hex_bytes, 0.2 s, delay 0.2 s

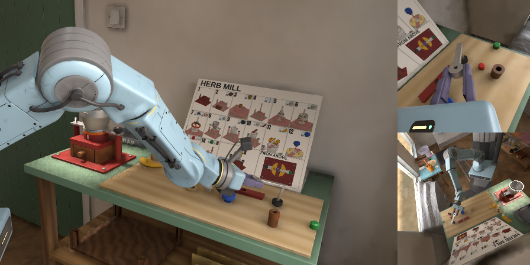R 167 346 715, 90 32 29, 31 -1 -95, 23. Base. Camera 429, 2 30 95, 100 -7 0

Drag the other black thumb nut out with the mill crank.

8358037FD800800800FFF800800800
